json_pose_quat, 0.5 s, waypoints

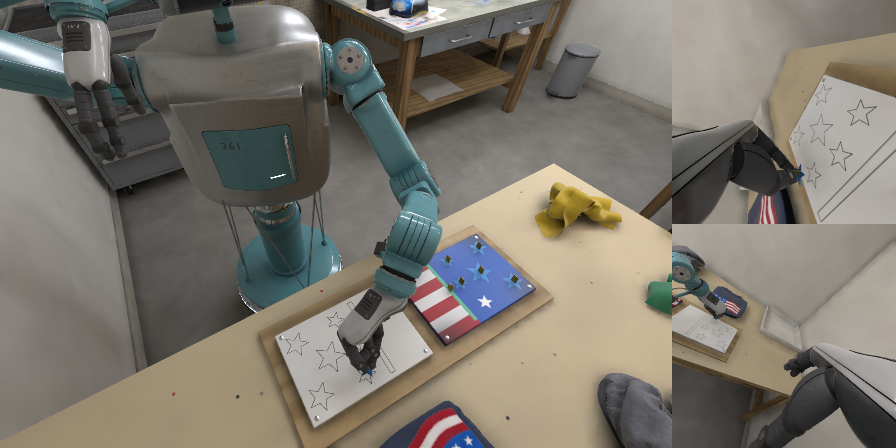R 359 -130 354, 0 0 -100, 100 0 0, 96, tips 15 -12 123, 21 106 124, 4 106 125. L 652 196 66, 43 9 -90, -44 89 -12, 0, tips 15 -41 124, 17 -52 125, 7 -45 63. Camera 826 137 615, -66 6 -75, 12 99 -2
{"right": {"position": [0.359, -0.130, 0.354], "rotation": [0.000, -0.707, -0.707, 0.000], "gripper": 0.096, "thumb": [0.015, -0.012, 0.123], "index": [0.021, 0.106, 0.124], "middle": [0.004, 0.106, 0.125]}, "left": {"position": [0.652, 0.196, 0.066], "rotation": [0.224, -0.234, 0.946, -0.007], "gripper": 0.000, "thumb": [0.015, -0.041, 0.124], "index": [0.017, -0.052, 0.125], "middle": [0.007, -0.045, 0.063]}}

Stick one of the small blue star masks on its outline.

{"right": {"position": [0.360, -0.130, 0.354]}, "left": {"position": [0.651, 0.196, 0.046], "rotation": [0.228, -0.239, 0.943, -0.034], "gripper": 0.001, "thumb": [0.016, -0.052, 0.120], "index": [0.018, -0.041, 0.121], "middle": [0.007, -0.045, 0.062]}}
